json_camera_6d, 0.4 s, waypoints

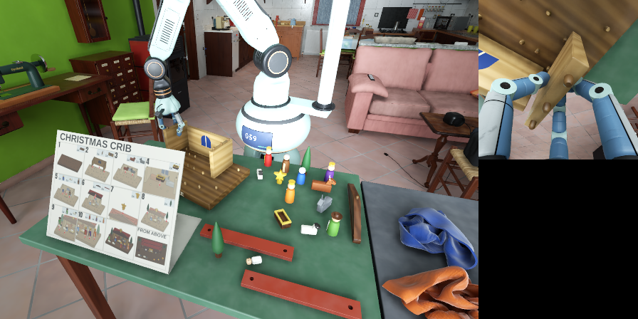R -257 -111 979, 11 82 57, -82 -25 52, 10, tips 0 -21 146, 6 6 144, -7 6 144. Base. Camera 559, 0 -84 -54
{"arm": {"position": [-0.257, -0.111, 0.979], "rotation": [-0.562, 0.523, -0.640, -0.820, -0.249, 0.516], "gripper": 0.010, "thumb": [0.000, -0.021, 0.146], "index": [0.006, 0.006, 0.144], "middle": [-0.007, 0.006, 0.144]}, "base": [0.000, 0.000, 0.000]}

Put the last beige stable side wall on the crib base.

{"arm": {"position": [-0.252, -0.107, 0.976], "rotation": [-0.561, 0.524, -0.641, -0.819, -0.237, 0.523], "gripper": 0.000, "thumb": [0.000, -0.010, 0.142], "index": [-0.001, -0.001, 0.139], "middle": [-0.002, 0.001, 0.140]}, "base": [0.000, 0.000, 0.000]}
